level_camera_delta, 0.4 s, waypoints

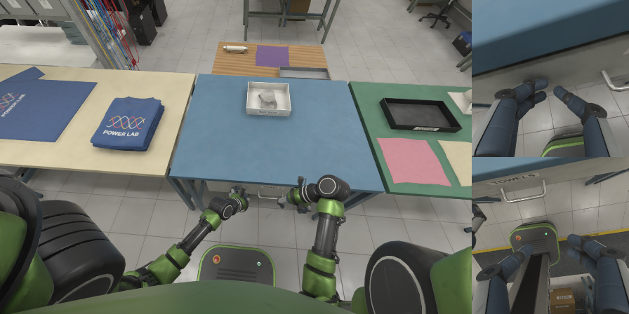R 228 760 217, 0 100 -2, 99 0 -15, 53, tips 0 -35 145, 12 34 146, -12 34 146. L 20 889 333, 6 72 70, 91 24 -32, 9, tips 0 14 145, 12 -12 145, -12 -13 146. Base. Camera 1602, 0 86 52, 100 0 0

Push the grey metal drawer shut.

R500501502500500500499t500500500i500500500m500500500 L500501501500500500509t500501500i500482506m500500500 B500500500
